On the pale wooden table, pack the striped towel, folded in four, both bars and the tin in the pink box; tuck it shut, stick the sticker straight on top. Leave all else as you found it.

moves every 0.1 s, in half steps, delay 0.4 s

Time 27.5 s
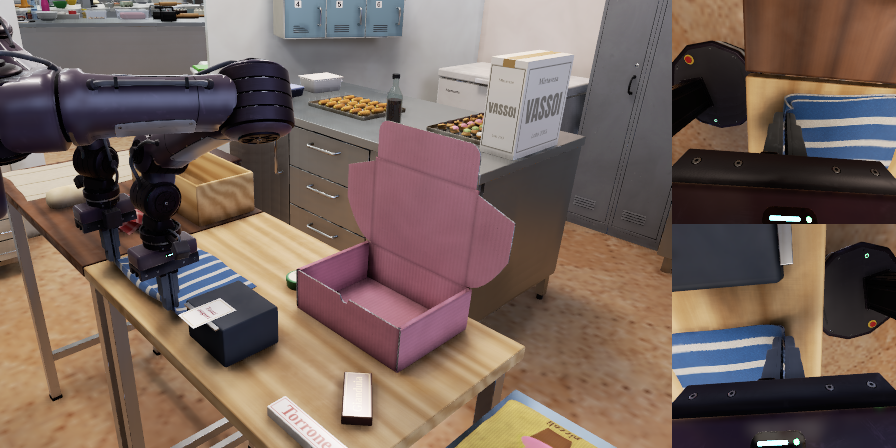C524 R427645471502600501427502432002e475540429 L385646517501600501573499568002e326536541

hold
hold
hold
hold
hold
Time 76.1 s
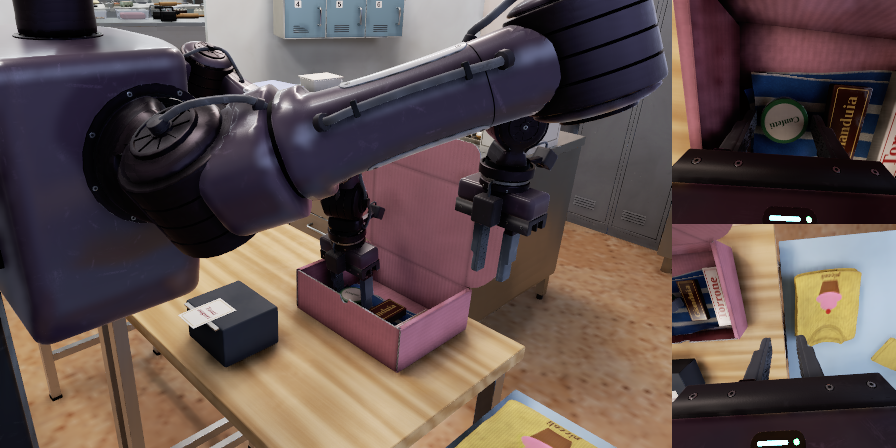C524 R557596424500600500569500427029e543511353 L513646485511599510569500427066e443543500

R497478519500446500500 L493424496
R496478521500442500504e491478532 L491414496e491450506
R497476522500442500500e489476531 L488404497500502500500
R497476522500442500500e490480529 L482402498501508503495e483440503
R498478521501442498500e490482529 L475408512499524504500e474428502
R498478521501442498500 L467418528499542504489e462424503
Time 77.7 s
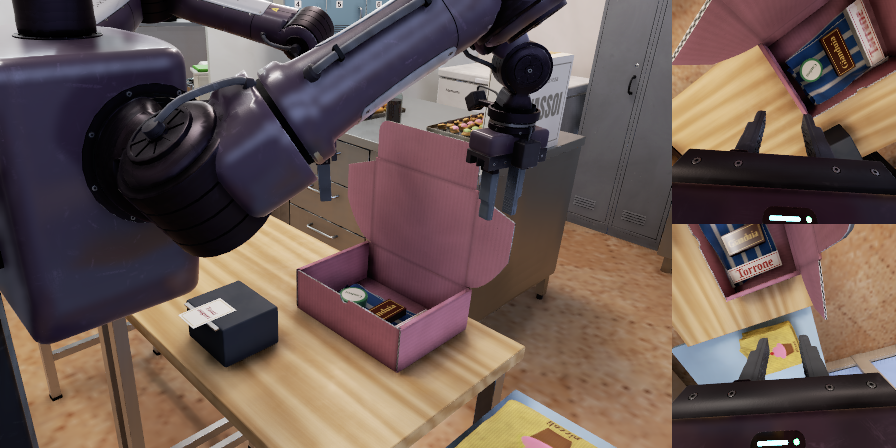C524 R565583448500600500585500552036e534500379 L497596499508600502502502400044e419509505

R502500494501500498500 L563476547501550506500
L575486543502542504497
L569490534502534504500
L550492526502526501500
L524494514501514498500
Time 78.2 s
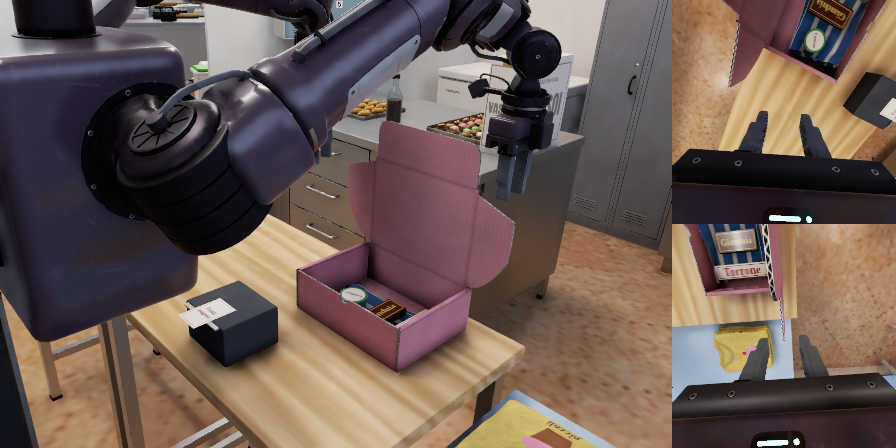C524 R572581460500600500572500569036e527503396 L497584514503600499450501413039e421502500

hold
L494498498
hold
L498500499502500501500
hold
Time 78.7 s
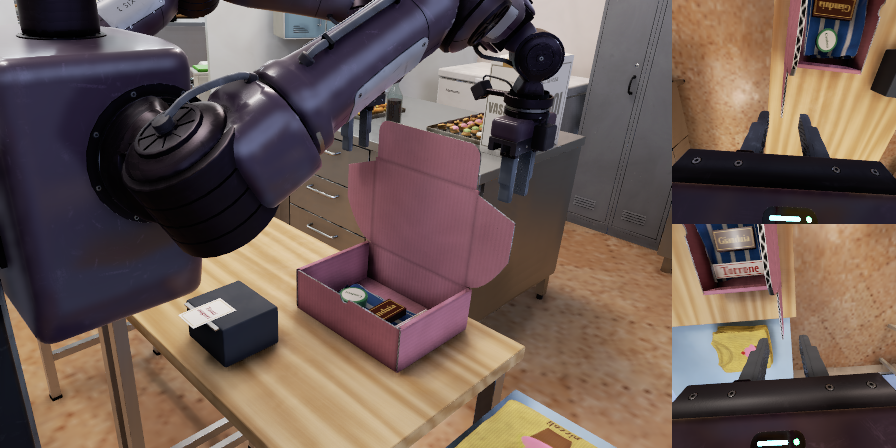C524 R573581459500600500573499569036e527503395 L513581523500600499428499431036e443504489

hold
hold
hold
hold
hold
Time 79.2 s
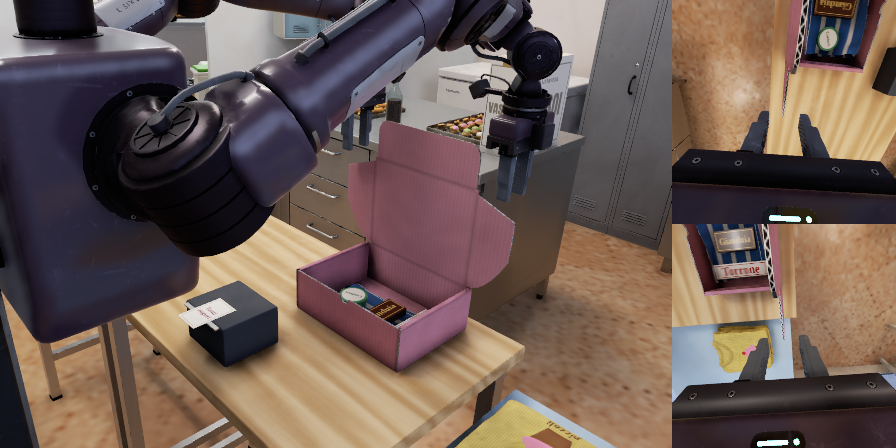C524 R572581459500600500573499569036e527503395 L513581523500600500427500431036e444505488

L495500497
R496502495 L493500496
hold
hold
hold
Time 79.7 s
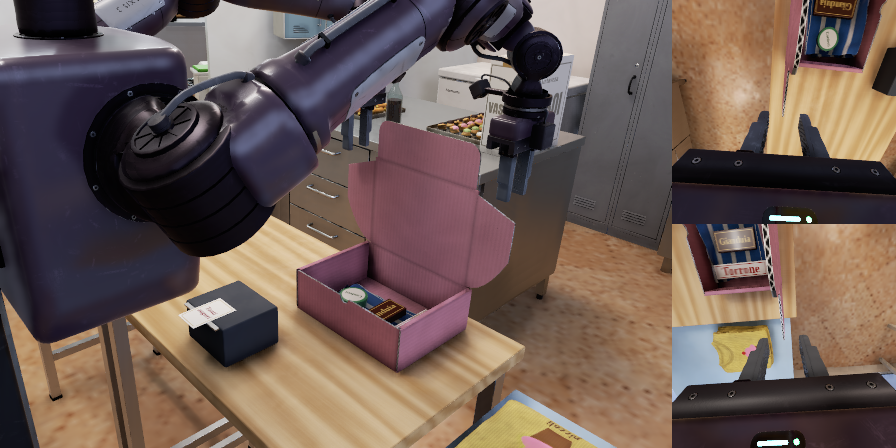C524 R572581459500600500573499569036e527503395 L513581523500600500427500431036e444505488

R497520498 L497520498500502500500
R498542499 L498542499
R498550499 L498552499
R498548499 L497548498
R496542495 L495542497
R495532497500500500500 L495532497
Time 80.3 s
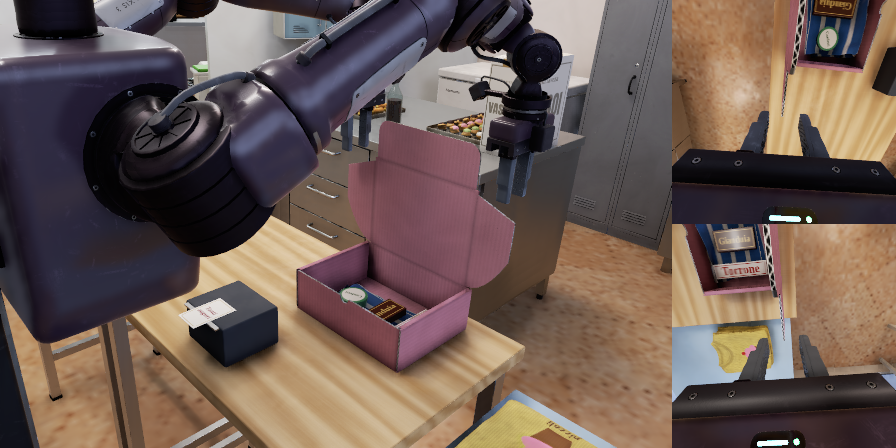C524 R572583459501600500573499569036e528504394 L512583523500600500427500432036e443505489

R495516497 L495516497
L497504498
hold
R497500498500502500464 L497498498498500499464
hold
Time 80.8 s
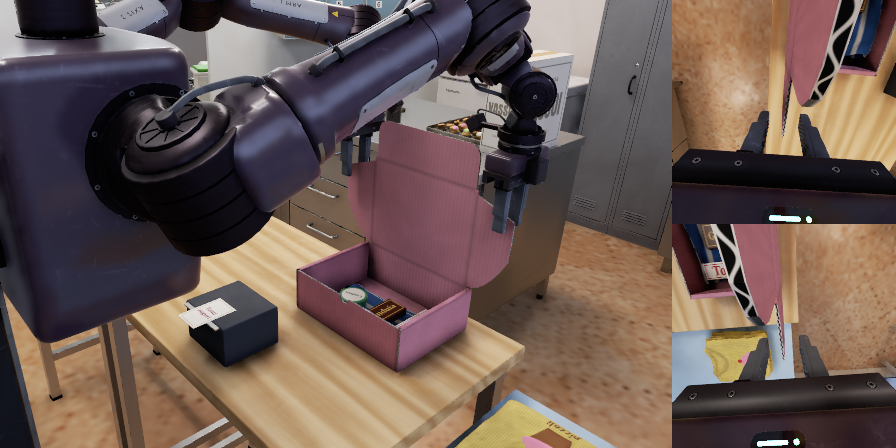C524 R572595459500600500573500569036e531509394 L512595523500600500427500432036e443511493

R497498498500500500500
R498498496
hold
hold
hold
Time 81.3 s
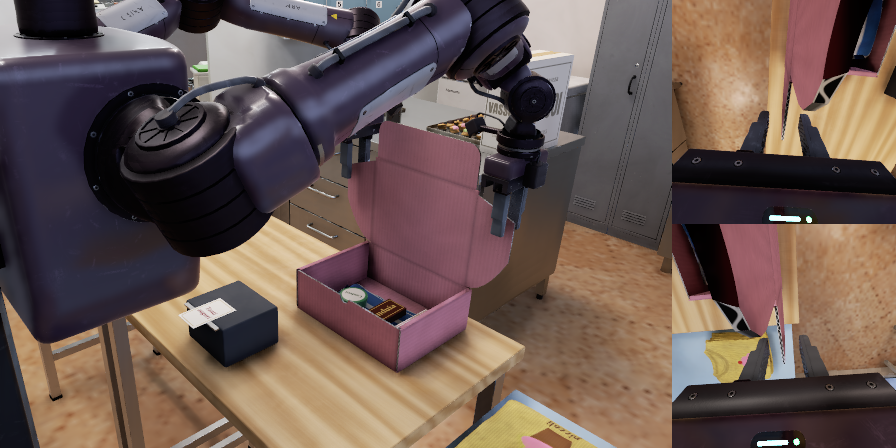C524 R572596459500600500573500568036e531510394 L513596523500600499427500432036e443511493

hold
hold
hold
R491498492500518500500 L489500491502482501500
R483500486501538498500 L483500482502464501500
R478500486501544498500 L481500478502456501500
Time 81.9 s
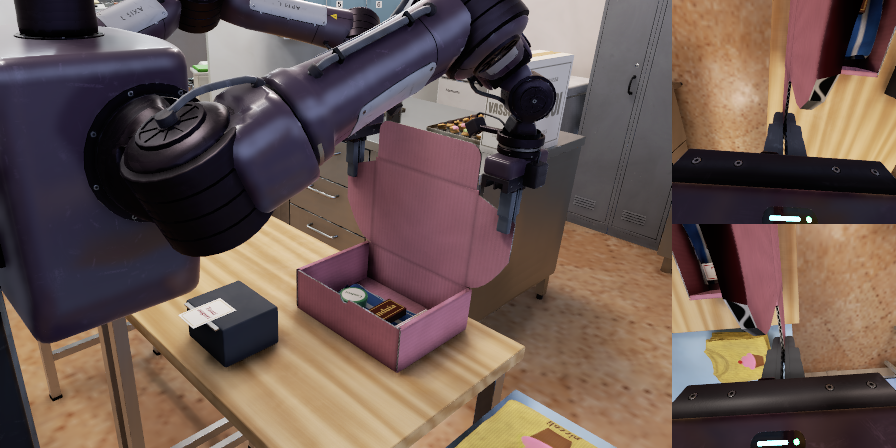C524 R572596459500600500573500568002e531510394 L513596523500600499427500432002e443511493

R477500487502544501500 L482500476502454501500
R476500489502546501500 L487500477499454502500
R477500492500546500500 L489500476499454502500
R476500493502546501500 L491500474499454502500
R474500495502546501500 L493500474499456502500e503496495
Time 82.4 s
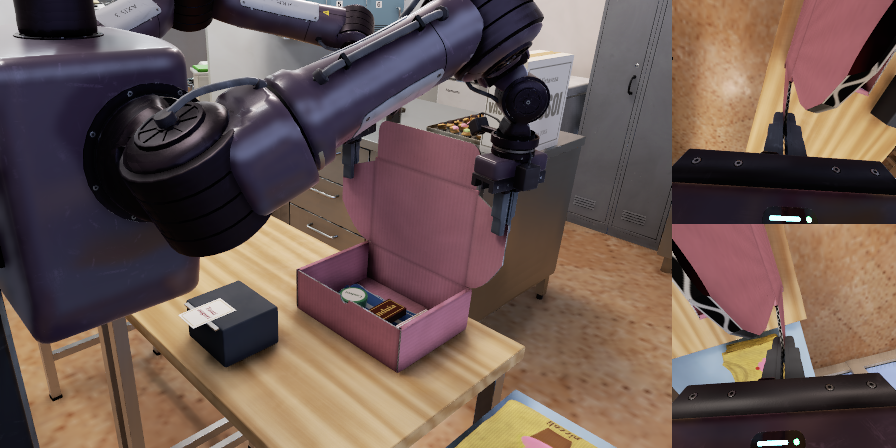C524 R569596457500600500588500547002e534510391 L510596520501600501448501415002e439511496

R475500498500546500500 L493500474499456502500e508492491
R474500499500546500500e499502504 L496500473499454502500e509500494
R473500501500546500500e498500503 L498500474499454502500e512504493
R474500502500544500500e496500507 L501500474499456502500e514500490
R475500505500544500500e493498510 L502500475499456502500e517502489
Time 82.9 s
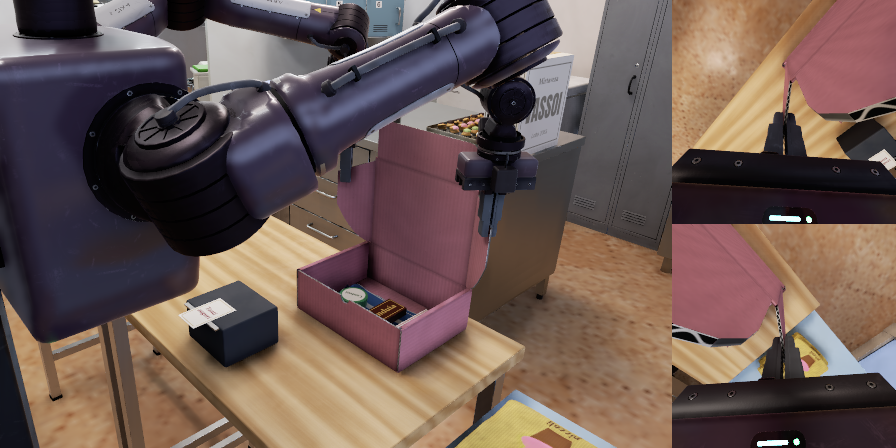C524 R563596455500600500600500505002e537511386 L508596514501600501488501401002e435511498

R477500506500544500500e496502514 L504500476499454502500e519500489
R477500509500546500500e494504516 L507500476499454502500e521498487
R479500510500546500500e492500516 L507500476499456502500e519504489
R479500510503544499500e494502516 L508500477500456500500
R477502509504542498500 L507502476502456497500
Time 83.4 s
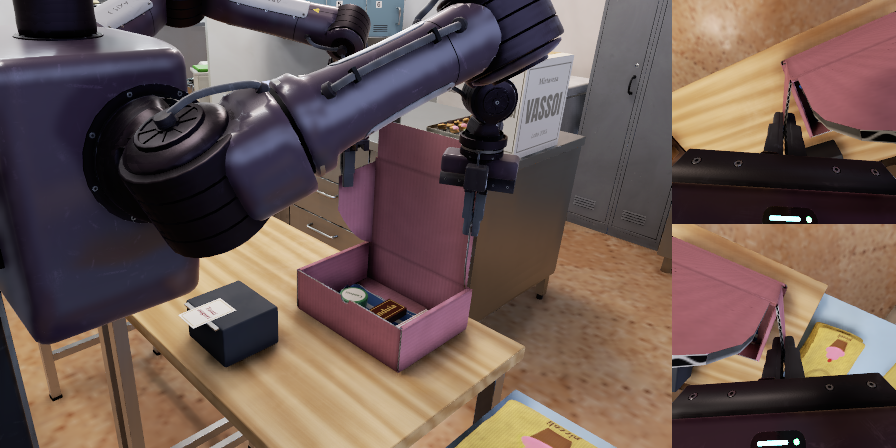C524 R557596456500600500592500462002e537510385 L509596508501600501532500405002e435510498

R472510498512534489500 L494510472509466489500e481520521
R468520483521524480500 L481520468519478479500e455518535
R463528473527512475500 L468528464523490472500e446512534
R463534468529504471500 L465534467527498470500
R468538469528500468500e522530452 L467538471528500468500
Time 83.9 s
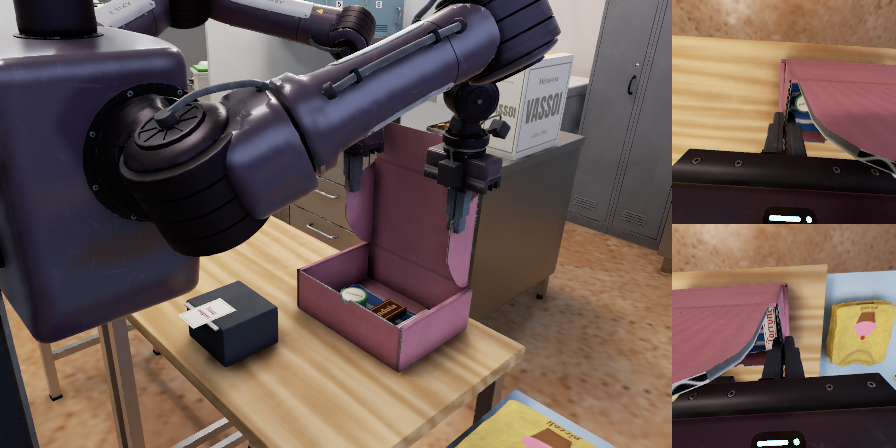C524 R552596459501600501571500430002e536510386 L511596503501600502566501424002e437510497

R471540471528500468500e517530468 L470540473528500468500
R477538477525500473500 L474538478525500473500
R481530482519500479500 L481530482519500479500
R488516489509500489500 L488516489508500488500
hold
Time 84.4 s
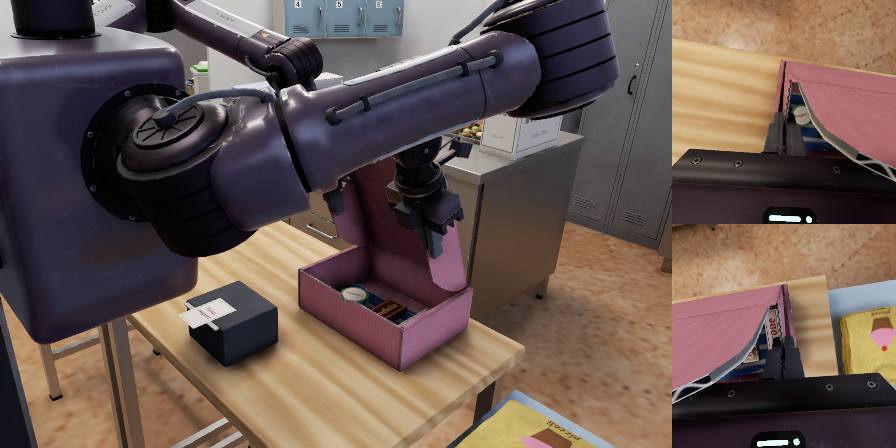C524 R542605452531591529564503423002e544514368 L503605494530591529572498431002e423513506

L497500498
hold
hold
hold
R498500499
R499500502
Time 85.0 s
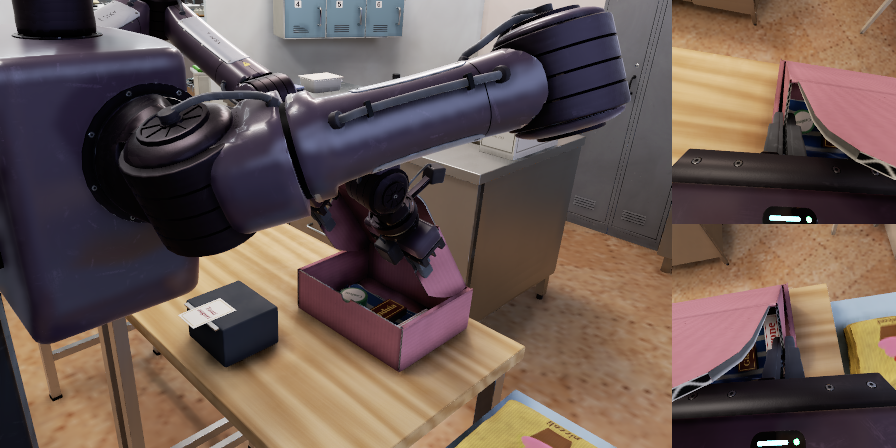C524 R539610449542582540564504424002e545518366 L500610491542582540572497431002e423516507

hold
hold
hold
L497500498500500500512
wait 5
L493484493498500499500
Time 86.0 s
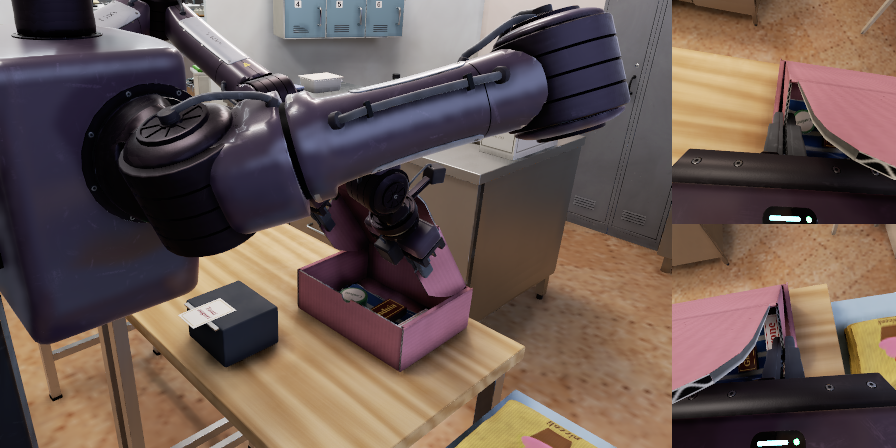C524 R539610450542582540564504424002e545518366 L500610491542582540572497431005e424517506

L481460482
L470448484487498498500
L462452496466496497503
L463462512451494494506
R496500499500502500500 L469474521442494490500
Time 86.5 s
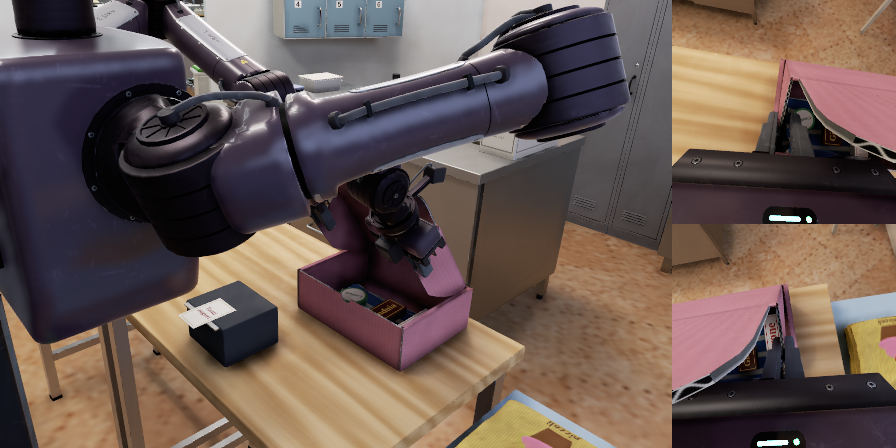C524 R539610450542582540564504424002e545518366 L499608490542582539572496431014e423516507

L477480523437492489509
R498500499 L479480524436492491500e400542498
L481478521435492490500e423538492
L486476514435492490500e445534492
L493478507436494491503
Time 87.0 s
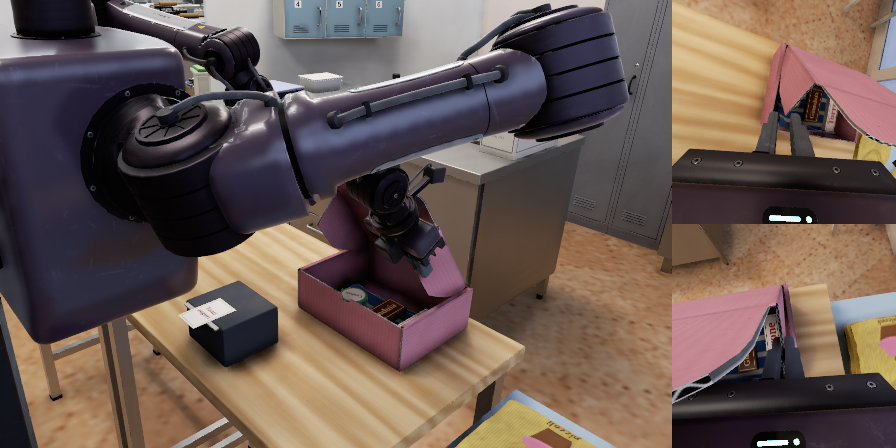C524 R539610450542582540564504423002e545518366 L491598491546589507574466442018e395519512

L500476500437494489500
L506474494436492491500
L511474491436492491500
L513474487437492489500
L513474487437492489500
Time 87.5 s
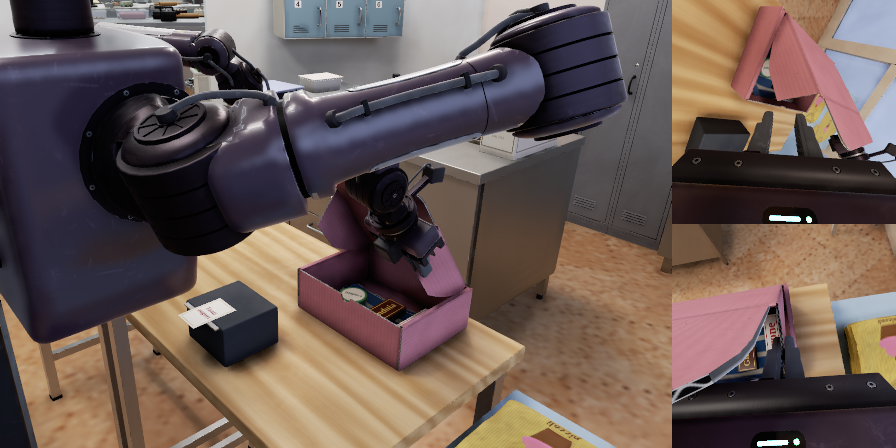C524 R539610450542582540564504423002e545518366 L487592496555573459572434479026e375529510

L514472490435492490500
L514470493435492490500
L521474483443494491500
L535480466458496494500
L543486454474496495500
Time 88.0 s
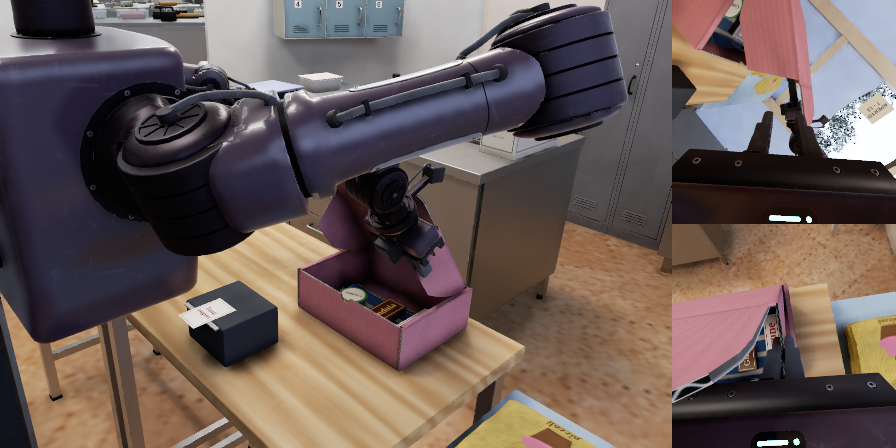C524 R539610450542582539564504423002e545518366 L491585494564533431566430527026e373538510

L540494455
L527498467498500499474
hold
hold
L499500497
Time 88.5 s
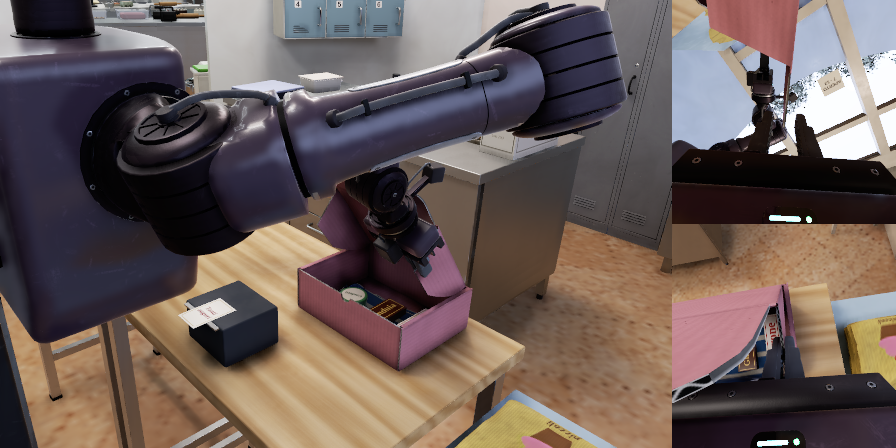C524 R539610450542582539564504423002e545518366 L499580487568500427560443556026e376550511

hold
hold
hold
hold
hold
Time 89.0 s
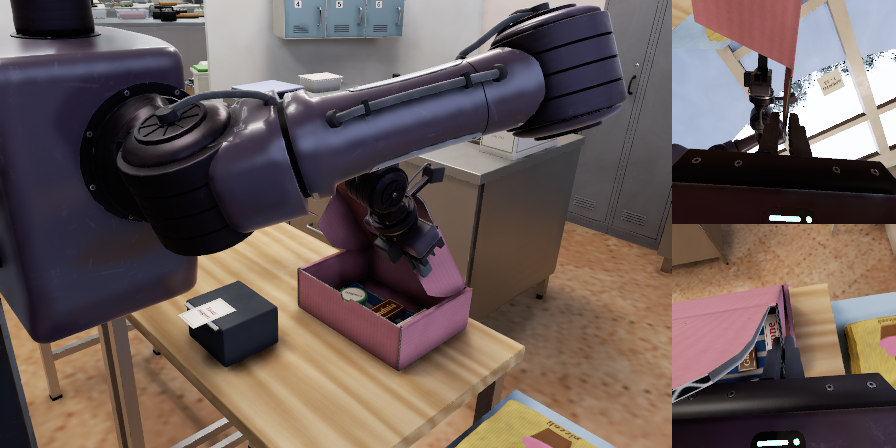C524 R539610450542582539564504423002e545518366 L501580484568500427560443556004e379551511

hold
R499500497500500500512
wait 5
R494486491
R486466478
R489450462498500503505
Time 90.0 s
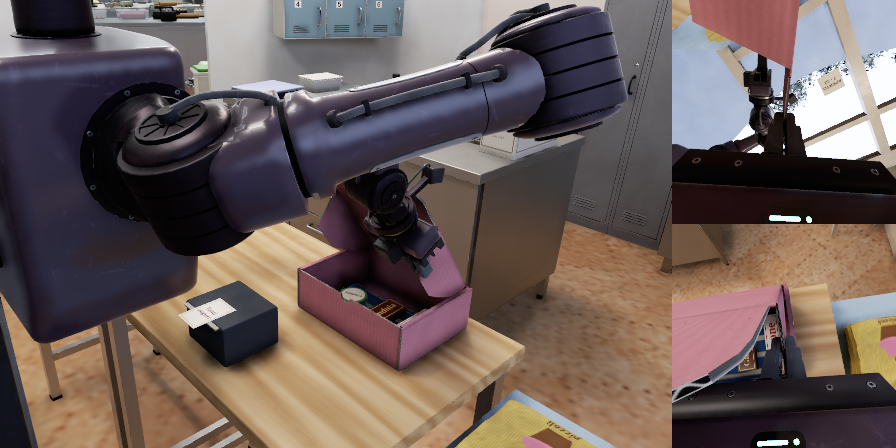C524 R539610450542582540564504423012e545518366 L501580484568500427560442556002e379551511

R506444444497500508500
R532456435496498514513
R559476436493496517500e493516385
R578490456492494523517
R584498486489492531500
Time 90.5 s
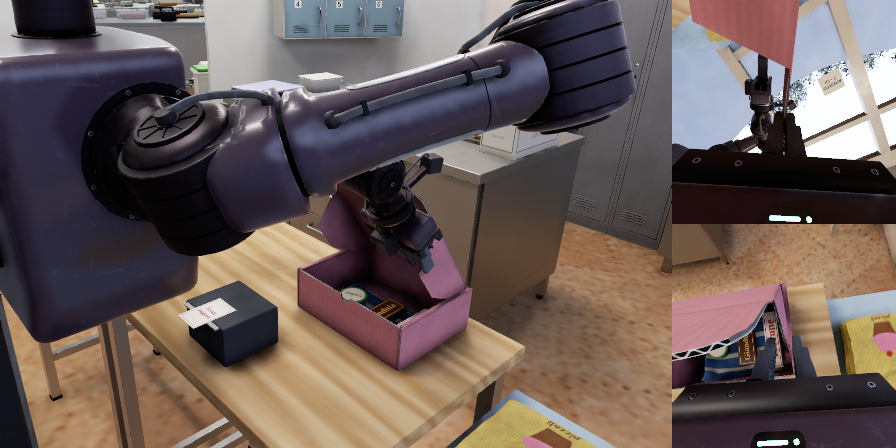C524 R537604446541582539564504423019e545515361 L501580484568500427560442556002e379551511

R575504524488492533516 L496504495506500492500e503494502
R562508558487492530500 L487516487519500479500
R553510576488492528514 L481524482528500468500
R548510580490494529500 L477528480533500465500
R541510575492494526513 L481528482533500465500
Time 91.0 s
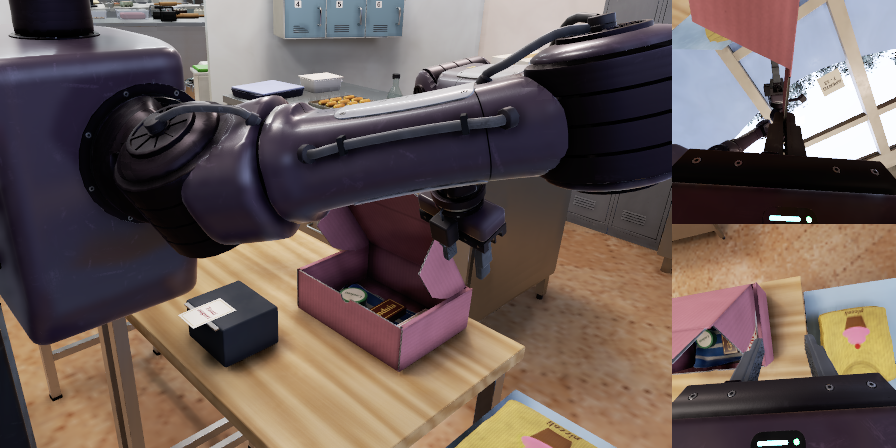C524 R554598433522591534566512426049e543518337 L501580484568500427560443556002e379551511

R531512569493494522500e479504633 L484526484529500467500
R523516566492496519509 L486526486528500468500
R502526569496498514500 L486526486532498466500
R475546570498498506507 L486530486534500463500
R461556565499500502500 L486532486536500461500
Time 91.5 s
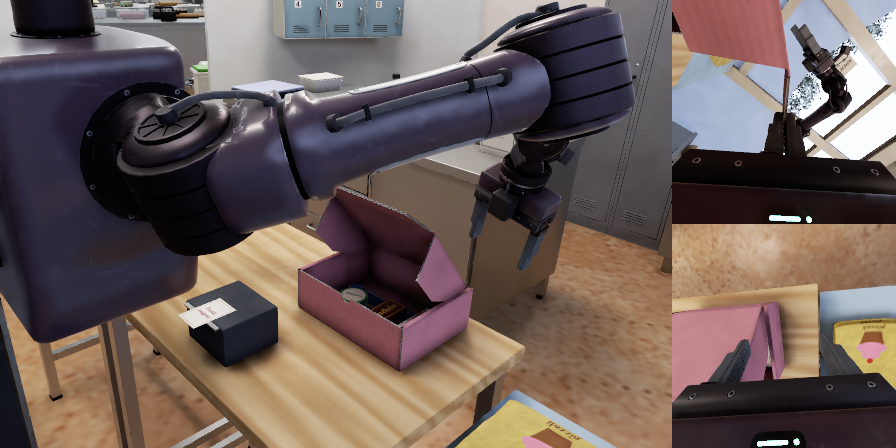C524 R569601453493597524566523429089e545518367 L497586480568500427541417538002e376550511

R453560563500502500505 L487532487537500460500
R451564556 L491532489537500460500e518504505
R451570552 L492534490536500461500
R459574540 L494534494536500461500
R466572525 L496534495536500461500
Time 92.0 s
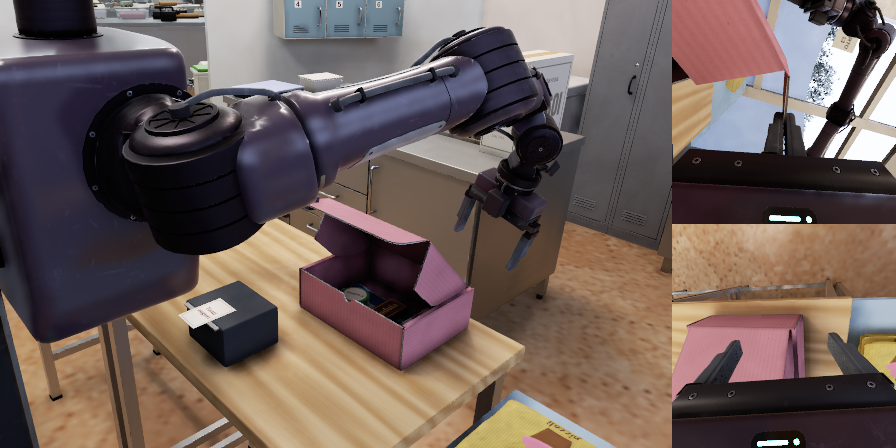C524 R567611473481596519566527430105e536526396 L494594476568500427511401510002e376551510

R473556508 L498534496536500461500
R477538492 L499532497537500460500
R486518486 L501530498536500461500
L503528499536500461500
R496498495 L506528502536498461500
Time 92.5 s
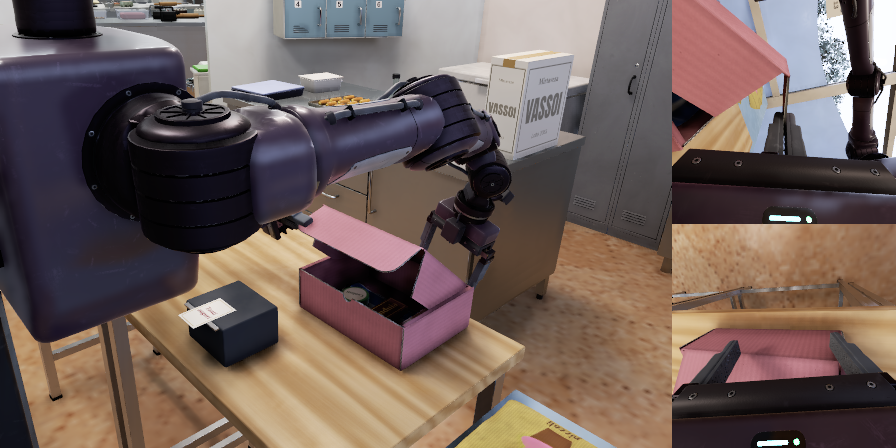C524 R555631486481596519565527429110e527541409 L492604475568500427476406477002e380552511

L508526503536498461500
L508524503532500463500e531516501
L506520502527500470500e532516499
L504510501518500481500
hold
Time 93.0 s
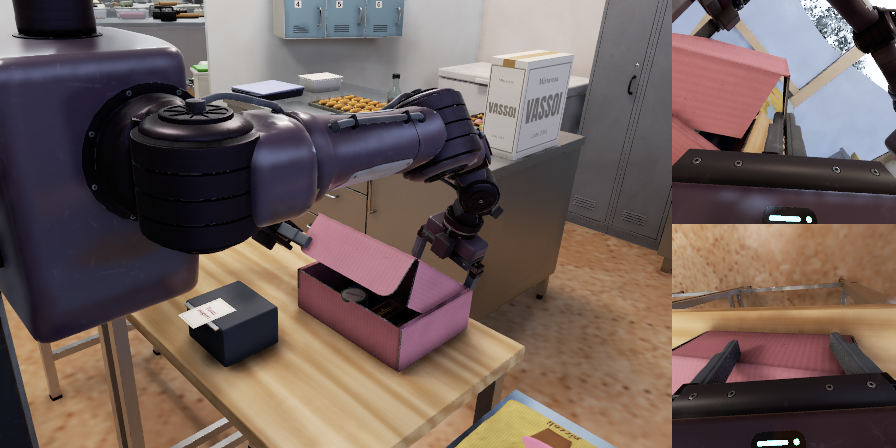C524 R552636486481596520565527429110e529543407 L493613476568500427446433449002e386556512

hold
hold
hold
L501498496
R499498490 L503496495
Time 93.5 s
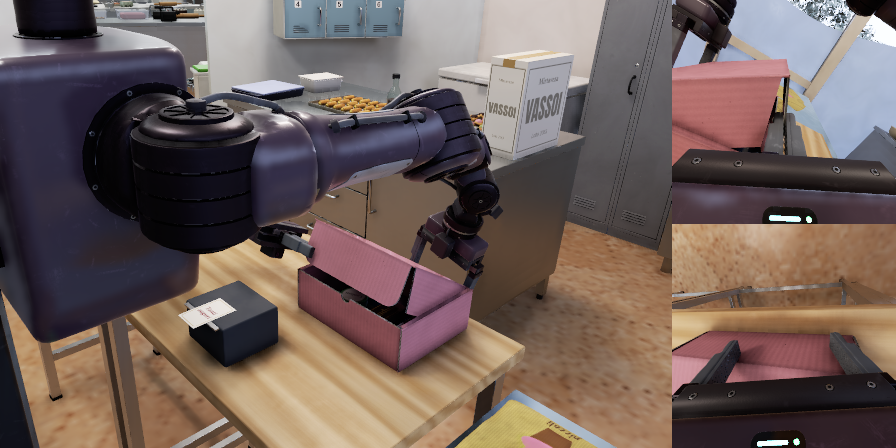C524 R552636486481596520565527429110e529543407 L494617477568500427434458438002e391558512

hold
hold
R497498493
hold
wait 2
L498484496488498511500
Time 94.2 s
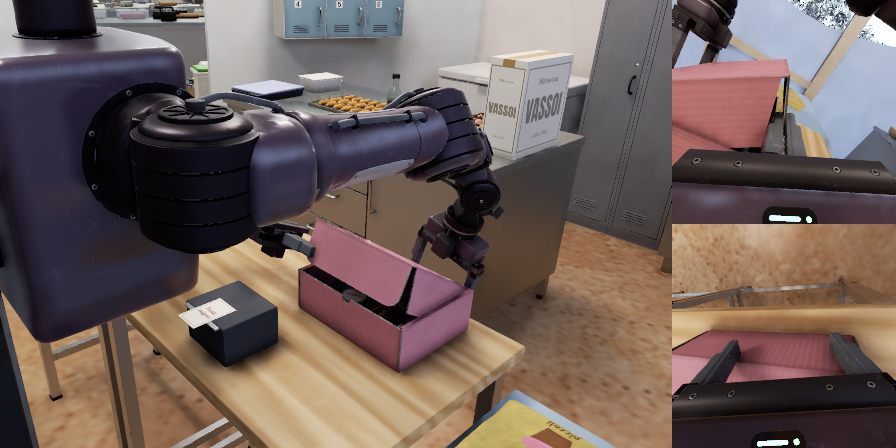C524 R552636485481596520565527429110e529542407 L494617477568500427434458438002e391558512

L494470494473498525500
L496462495466500533500
L495460497465500534500
L497458498464498536500
L500458500464498536500
L503458502465500534500
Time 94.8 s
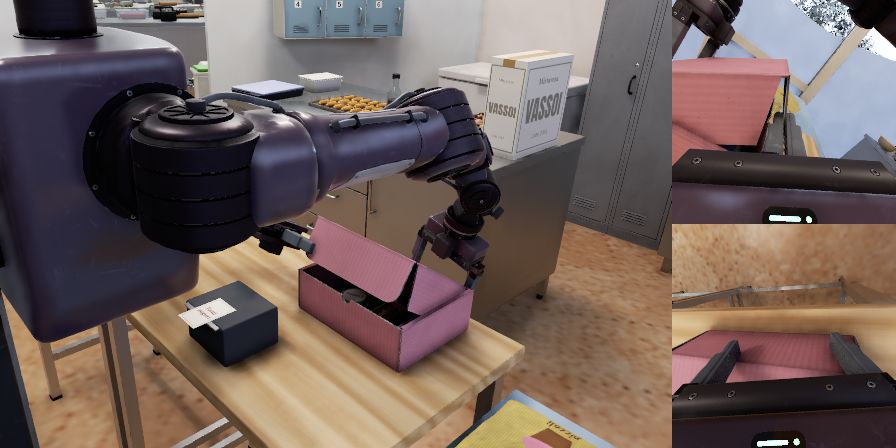C524 R552636485481596520565527429110e529542407 L494614476568500427439445443002e388556512

L505458503465498534500
L507458504464498536500
L508456506464498536500
L507460507466498533500e496496499
L507466507472498527522e502494501
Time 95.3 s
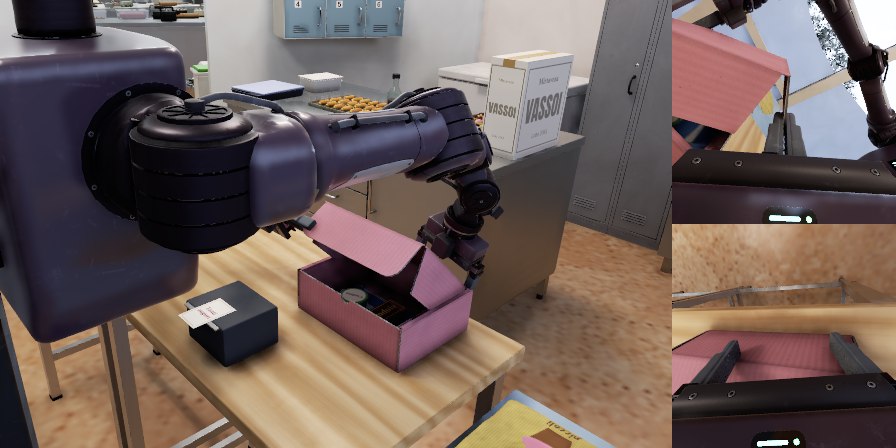C524 R552636485481596520565527429110e529542407 L494603477568500427465412467002e382552512

L505480503484498516500
L501492498
hold
hold
hold
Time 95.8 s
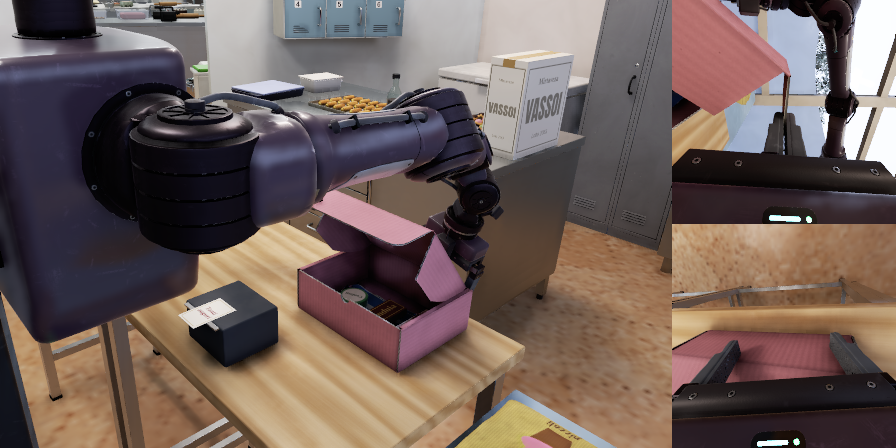C524 R552636485481596520565527429110e529542407 L496593479568500427497400497002e379550511

L497498501
L483494518496500502500
L471490536493498510512
L481484535493488529500
L502474523493476543524
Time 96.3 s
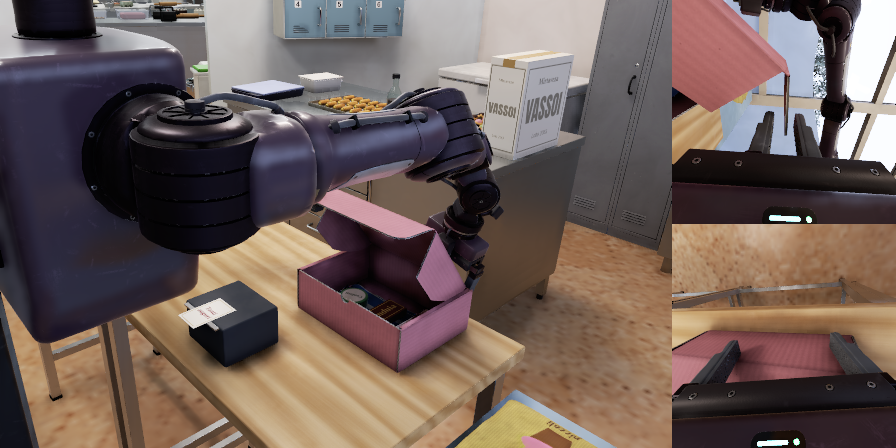C524 R552636485481596520565527429110e529542407 L496592479569500427499400500024e378550511

L517472511493470550500
L523474506493470553523
L524476504494470556500
L523476506494470556511
R498500496 L526478501495470554500
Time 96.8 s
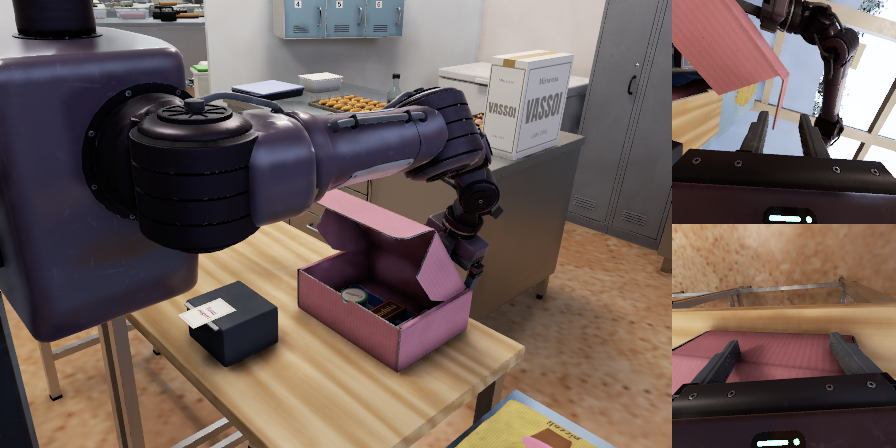C524 R552636485481596520565527429110e529542407 L493588487576513436523403508044e370545509

L529484493495470554511
L534490484495470554500e583460524
L542494477495468554510e603450523
L546496471493468553500e626448512
L549500466492470555510e639444501
